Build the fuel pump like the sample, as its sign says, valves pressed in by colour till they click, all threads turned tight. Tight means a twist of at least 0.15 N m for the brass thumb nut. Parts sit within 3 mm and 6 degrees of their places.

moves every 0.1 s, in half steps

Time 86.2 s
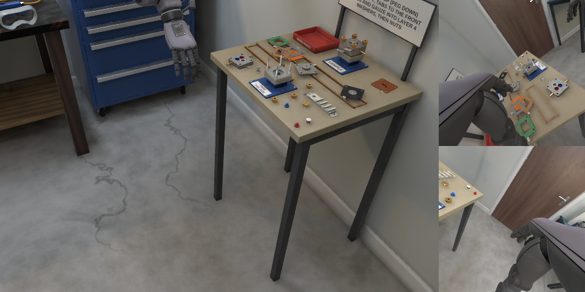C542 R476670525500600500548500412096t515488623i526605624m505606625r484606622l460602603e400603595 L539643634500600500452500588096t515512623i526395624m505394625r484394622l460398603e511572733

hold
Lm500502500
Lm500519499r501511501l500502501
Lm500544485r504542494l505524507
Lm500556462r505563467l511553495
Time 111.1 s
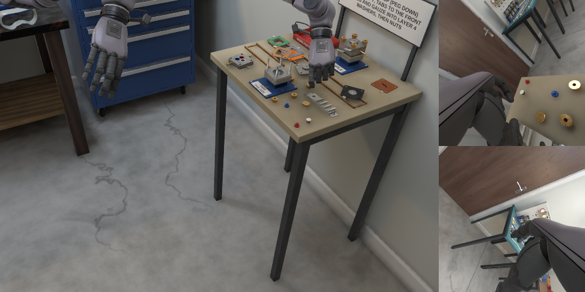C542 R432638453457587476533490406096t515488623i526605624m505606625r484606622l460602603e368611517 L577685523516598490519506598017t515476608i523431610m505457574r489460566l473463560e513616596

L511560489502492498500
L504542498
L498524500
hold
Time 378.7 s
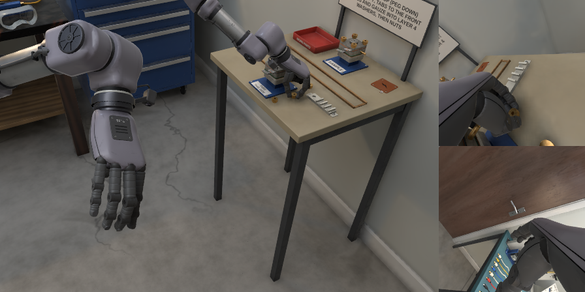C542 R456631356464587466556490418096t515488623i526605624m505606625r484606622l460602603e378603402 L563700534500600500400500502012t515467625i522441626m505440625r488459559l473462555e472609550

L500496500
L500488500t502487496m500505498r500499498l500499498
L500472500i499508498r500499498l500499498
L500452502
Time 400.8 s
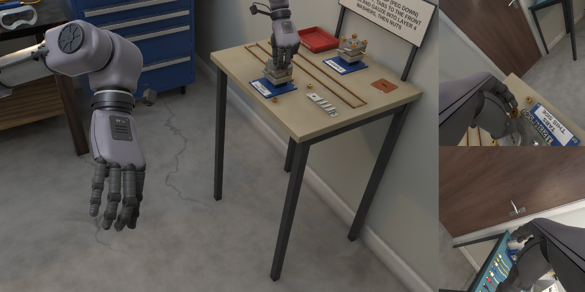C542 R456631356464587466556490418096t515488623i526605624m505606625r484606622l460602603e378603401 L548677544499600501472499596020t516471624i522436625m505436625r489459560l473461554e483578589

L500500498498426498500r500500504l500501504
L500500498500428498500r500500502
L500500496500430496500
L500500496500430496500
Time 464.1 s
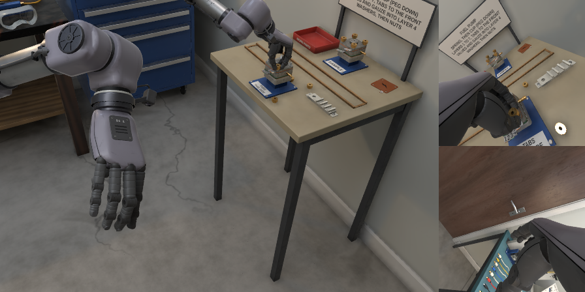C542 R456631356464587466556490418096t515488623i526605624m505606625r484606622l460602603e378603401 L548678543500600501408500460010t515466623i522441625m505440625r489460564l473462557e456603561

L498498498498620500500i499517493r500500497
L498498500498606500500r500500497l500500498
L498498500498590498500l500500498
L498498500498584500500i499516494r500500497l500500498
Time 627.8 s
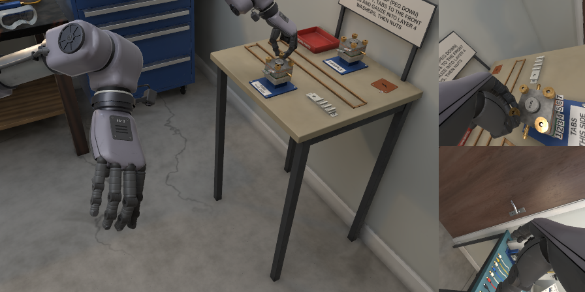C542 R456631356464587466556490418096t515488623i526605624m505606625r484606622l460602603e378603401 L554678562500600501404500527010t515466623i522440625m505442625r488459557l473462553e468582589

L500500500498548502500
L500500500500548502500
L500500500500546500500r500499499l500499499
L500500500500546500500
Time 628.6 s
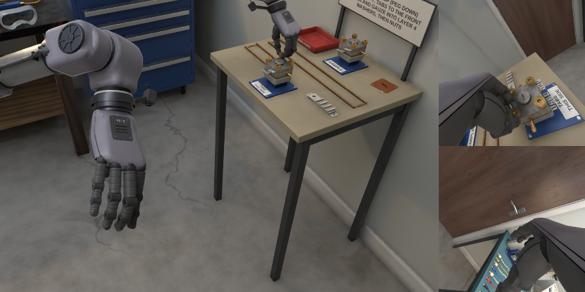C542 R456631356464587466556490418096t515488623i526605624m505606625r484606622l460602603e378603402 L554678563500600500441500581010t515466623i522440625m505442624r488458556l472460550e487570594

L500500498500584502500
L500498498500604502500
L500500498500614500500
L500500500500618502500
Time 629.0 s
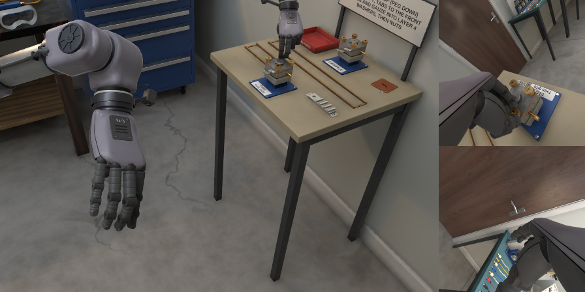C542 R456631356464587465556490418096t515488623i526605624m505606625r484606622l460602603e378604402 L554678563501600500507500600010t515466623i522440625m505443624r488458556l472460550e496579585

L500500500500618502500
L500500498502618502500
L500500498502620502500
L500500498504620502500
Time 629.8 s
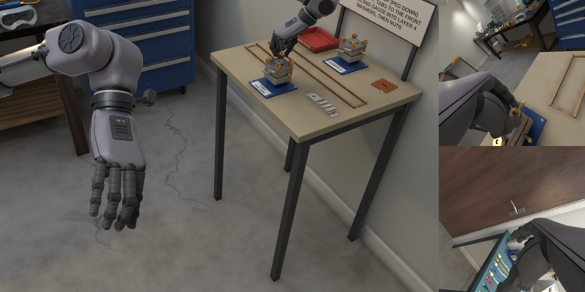C542 R456631356464587465556490418096t515488623i526605624m505606625r484606622l460602603e378604402 L554678562500600499600500500010t515466623i522440625m505443624r488458556l472460550e507597556

hold
hold
L498500502502498500500t501484495i499510497m500506498
L500500502502494498500t500498500i500501500m500501500
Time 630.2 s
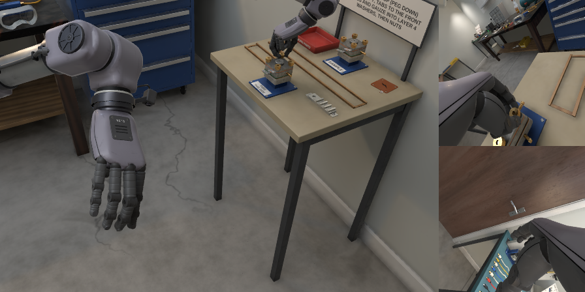C542 R456631356464587466556490418096t515488623i526605624m505606625r484606622l460602603e378603402 L554678562499600499600501498011t515467624i522440625m505442625r488458556l472460550e507597556

L500498502502488498500t500501500i500499500m500499500
L500498504502478500500
L500498504502442500500t500500499i500499499m500499499
L498498502500404500500t500500499
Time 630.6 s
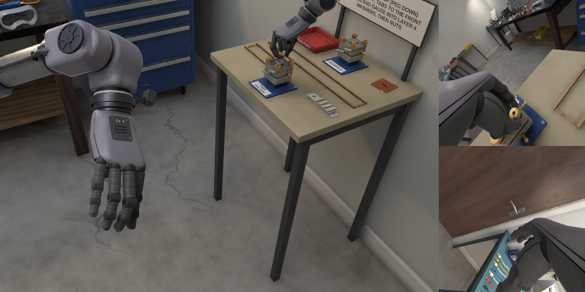C542 R456631356464587466556490418096t515488623i526605624m505606625r484606622l460602603e378603401 L554678562500600500596500529015t515469624i522438625m505440625r488458556l472460550e508595559

L498498504500386500500t500502500i500498500m500498500
L498498502500382500500m500498499
L498500500500382500500
L498498500498378500500
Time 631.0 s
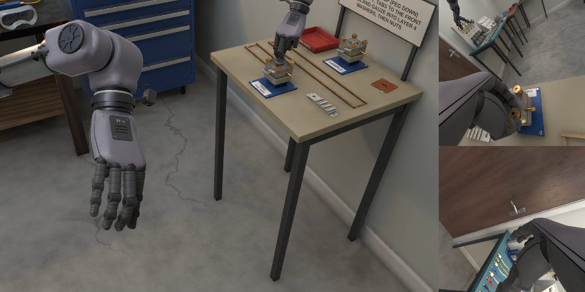C542 R456631356464587466556490418096t515488623i526605624m505606625r484606622l460602603e378603401 L554678563500600501542499591019t515470624i522436625m505438624r488458556l472460550e503586575

L498500498498378498500
L500500498498384498500m500499501r500501502l500501502
L498500498498398498500
L498500500498408498500r500501504l500501503
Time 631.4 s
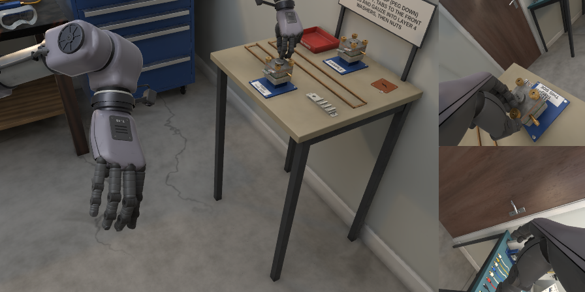C542 R456631356464587466556490418096t515488623i526605624m505606625r484606622l460602603e378603401 L554677562499600501466499594019t515471624i522436625m505437625r488458557l473461552e492573591

L498500500500420498500r500501505l500501504
L500500500500434498500r500501506l500501505
L500500498500446498500m500499501r500501505l500501504
L500500498500454498500t500500501l500501503
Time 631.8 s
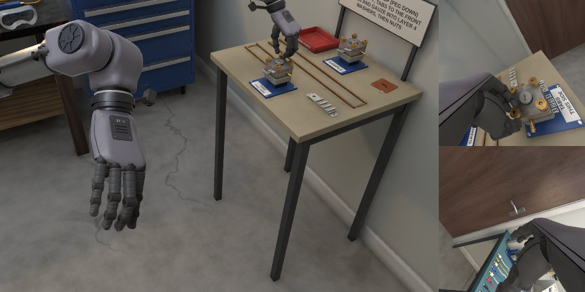C542 R456631356464587466556490418096t515488623i526605624m505606625r484606622l460602603e378603402 L554677563499600501428499569020t515471624i522436626m505436625r489460564l473462557e484571595

L500500496500454498500m500499500
L500500498500456498500l500500501
L500500498500452498500
L500500498500450496500r500500501
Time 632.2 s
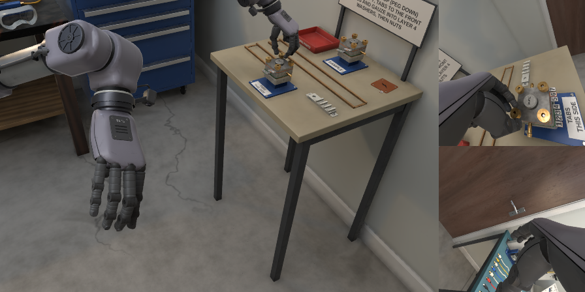C542 R456631356464587466556490418096t515488623i526605624m505606625r484606622l460602603e378603402 L554677563499600500409499541020t515471625i522436626m505435625r489460565l473462559e473577592

L500502496500446496500l500500501
L500502498500446498500r500500501
L502502498500436500500
L504500500500412500500
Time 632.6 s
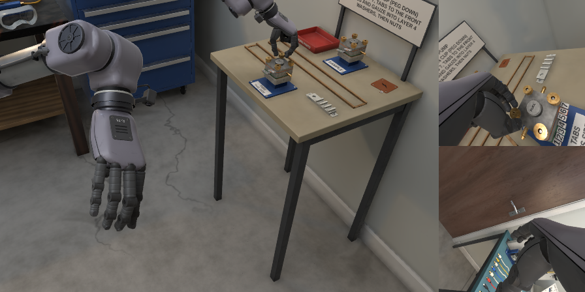C542 R456631356464587466556490418096t515488623i526605624m505606625r484606622l460602603e378603402 L554678562499600500400499499020t515471625i522436626m505435625r489460566l473462559e466584587

L504500498500392498500
L502500498500382498500
L502500498500382500500
L502500500502382500500
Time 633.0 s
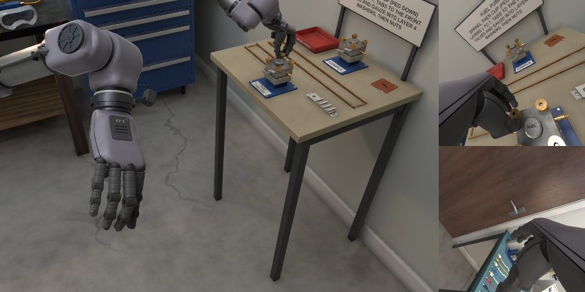C542 R456631356464587465556490418096t515488623i526605624m505606625r484606622l460602603e378603402 L554677562501600499434500425020t515471625i522436626m505435625r489460566l473462559e465597573

L502500500502380502500
L500502500500380502500
L502500500500380502500
L500500500500382502500
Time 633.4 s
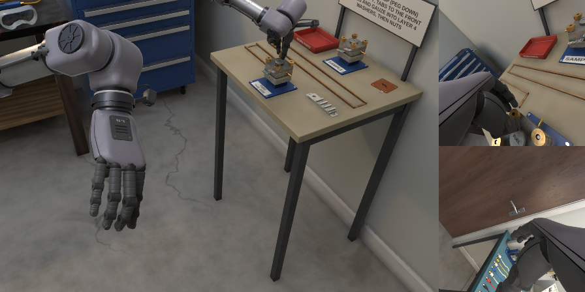C542 R456631356464587465556490418096t515488623i526605624m505606625r484606622l460602603e378603402 L554678562501600500515499401020t515471625i522436626m505435625r489460566l473462559e479605557

L500500500500382502500
L500502502500382502500
L500502502500398504500
L500500502498442504500
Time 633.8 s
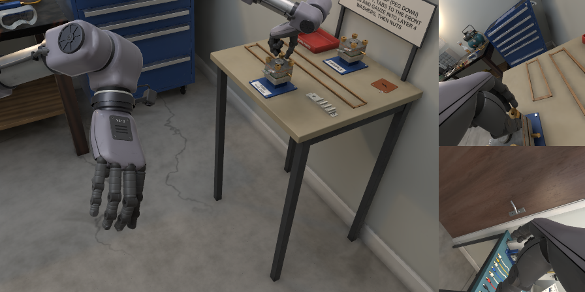C542 R456631356464587465556490418096t515488623i526605624m505606625r484606622l460602603e378603402 L554678563500600501579500439020t515471625i522436626m505435625r489460566l473462559e496603552

L500498500498482502500
hold
hold
hold
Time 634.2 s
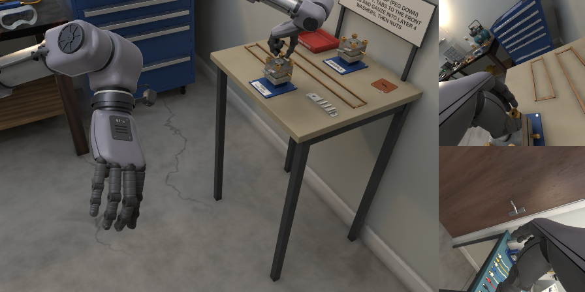C542 R456631356464587466556490418096t515488623i526605624m505606625r484606622l460602603e378603402 L554678563500600500581500441020t515471625i522436626m505435625r489460566l473462559e498603552

L498502498500508500500t500498500i500502500m500501500
L498502496500522500500t500494500i500505500m500504500
L498502496500558500500i499506500m500505500
L500500500500596500500t500494500i500504500m500505500
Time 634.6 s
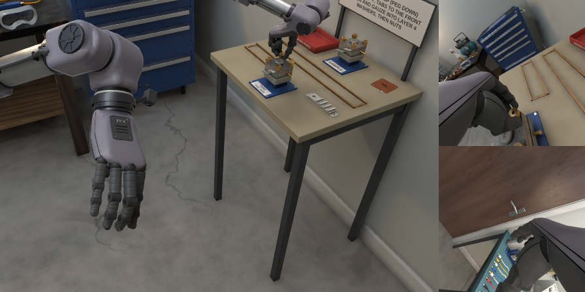C542 R456631356464587466556490418096t515488623i526605624m505606625r484606622l460602603e378603402 L554678562500600500560500420014t515467625i522439626m505439625r489460566l473462559e494604552

L498502498500616500500t501497499m500501500
L498502498500618500500t501486495i499507497m500504497r500500499l500500499
L498502498500618500500t503475490i499513495m500510495r500500497l500500497
L498500500500618498500t503468485i499517493m500514493
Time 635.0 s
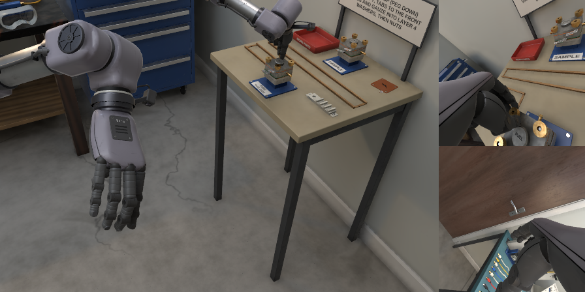C542 R456631356464587466556490418096t515488623i526605624m505606625r484606622l460602603e378603402 L554678562499600500479500402011t515465624i522439626m505440624r489460564l473462558e476605558

L498500500500618498500t503470486m500513494r500500497
L500500502500620498500r500500497l500500498
L500498502498620500500l500500498
L500498502498618500500r500500497l500500498
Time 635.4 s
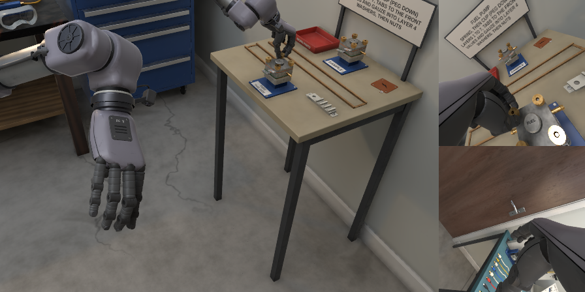C542 R456631356464587466556490418096t515488623i526605624m505606625r484606622l460602603e378603401 L554678562499600500412499452010t514465624i522440625m505440624r489460561l473462555e464595574

L500500500498616500500r500499497l500500498
L500500500498610498500
L500498500498588498500r500499498l500499498
L502498500498568498500
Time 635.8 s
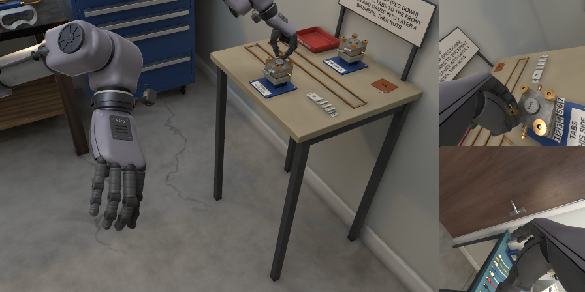C542 R456631356464587466556490418096t515488623i526605624m505606625r484606622l460602603e378603401 L553678562500600500402500521010t514465624i522440625m505440624r488459558l473462553e466583587

L502498500498554500500r500499498l500499498
L502498500500550500500
L502500500500548500500
L502500500500548500500t505470487r500499499l500499499
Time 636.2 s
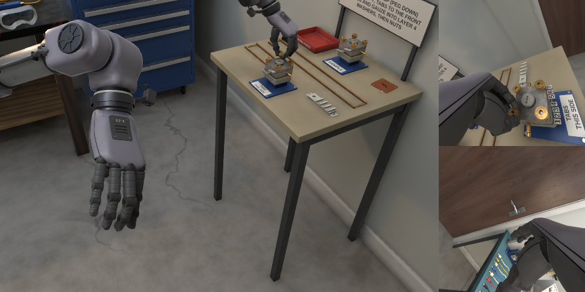C542 R456631356464587466556490418096t515488623i526605624m505606625r484606622l460602603e378603402 L553678562501600500416501555010t514465624i522440625m505440624r488458556l473461551e473577592

L502500500500546502500
L502500500500546502500
L502498498500546502500
L500498498500548502500
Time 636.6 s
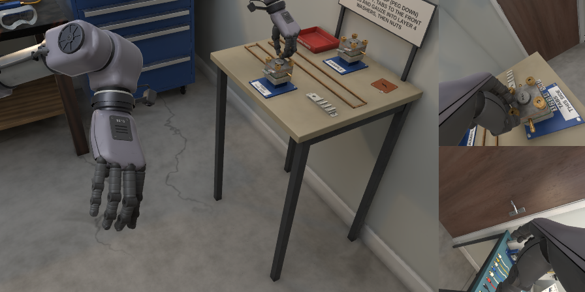C542 R456631356464587466556490418096t515488623i526605624m505606625r484606622l460602603e378603402 L553678562500600500439500579010t514465624i522440625m505440624r488457555l472460551e485571594

L502500498500564502500
L502500498500588502500
L502498498498604502500
L502498498498612502500
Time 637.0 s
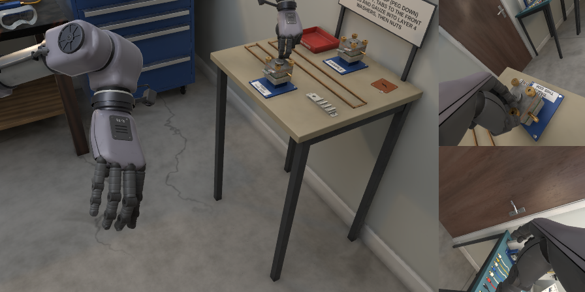C542 R456631356464587465556490418096t515488623i526605624m505606625r484606622l460602603e378603402 L554678563500600500497500600010t514465624i522440625m505440624r488457555l472460551e494576588

L500500498500620502500
L500500498500622502500
L500500498502618502500
L500500496502618502500
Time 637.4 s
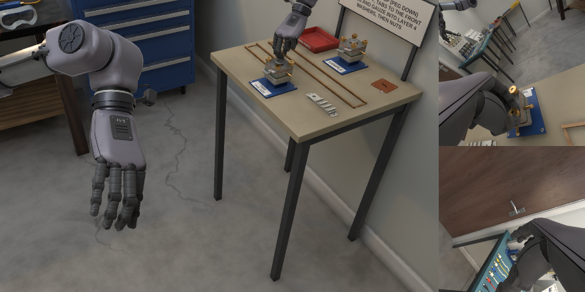C542 R456631356464587465556490418096t515488623i526605624m505606625r484606622l460602603e378604402 L554678563502600499575499566010t514465624i522440625m505440624r488457555l472460551e505588571

L500500496502618502500
L498500496502618502500
L498498496504594502500
L498498496504546504500
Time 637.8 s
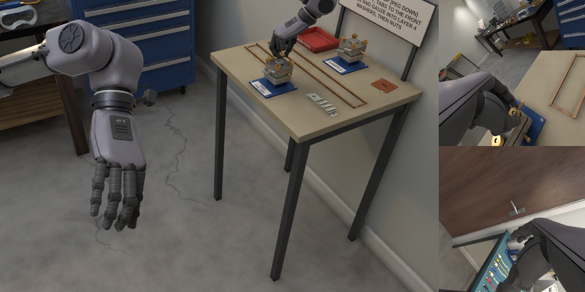C542 R456631356464587465556490418096t515488623i526605624m505606625r484606622l460602603e378604402 L554678563501600499600499500010t515465624i522440625m505441624r488457555l472460551e507596557

hold
L498498498502502502500
hold
hold
L498500500502498500500t502484494i499508497m500506497
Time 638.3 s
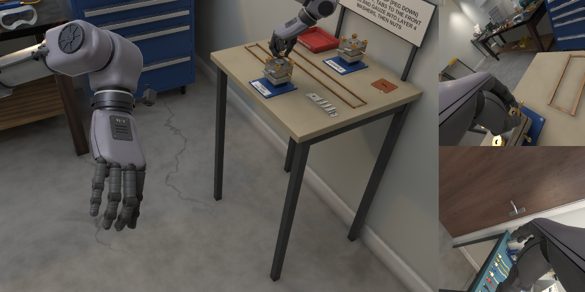C542 R456631356464587466556490418096t515488623i526605624m505606625r484606622l460602603e378603402 L554678563500600500600500498010t515465624i522440625m505441624r488457555l472460551e507597556

L498500502502494500500t500499500i500501500m500501500
L498498502500488502500t500501500i500499500m500499500
L498496502500478502500
L498498502502444500500t500500499i500499500m500499500
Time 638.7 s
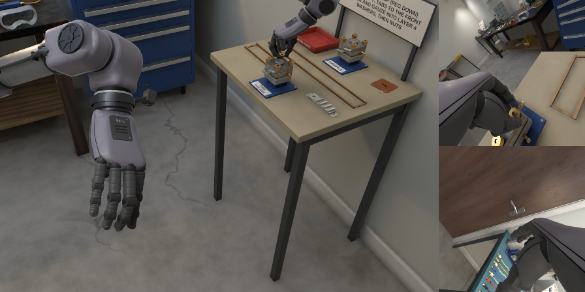C542 R456631356464587466556490418096t515488623i526605624m505606625r484606622l460602603e378603402 L554678563500600500600500506014t515468625i522438626m505439625r488457555l472460551e508596557

L498498502502408500500i500499500m500499500
L498498502500388500500t501502500i500496500m500497500
L498498502498384500500t501502500
L498498500498384500500i500498500m500498500
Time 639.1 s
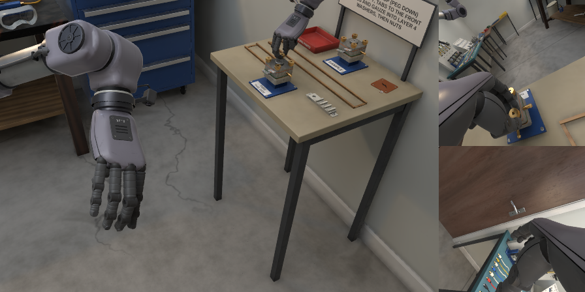C542 R456631356464587466556490418096t515488623i526605624m505606625r484606622l460602603e378603401 L554678563500600501570499571019t515470624i522435626m505437624r488457555l472460551e505589570

L500498500498382500500t500501500
L498498498498384498500t500501500i500501500r500502504l500501503
L498500498500384498500r500501505l500501504
L498500498498390500500r500500507l500501504
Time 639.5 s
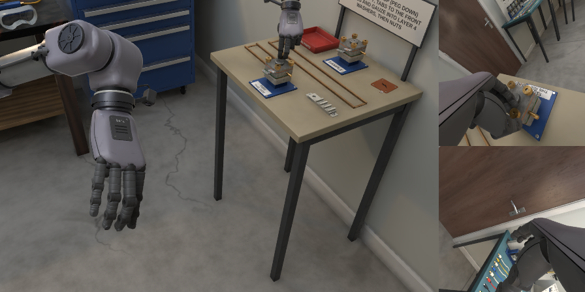C542 R456631356464587466556490418096t515488623i526605624m505606625r484606622l460602603e378603401 L554678563500600501495499600021t515471624i522435626m505436625r488459558l473461553e495577587

L498500500498394498500r500501506l500501505
L498500500500414498500l500501504
L498500498500438498500r500502503l500501504
L502500498500452498500t500499500
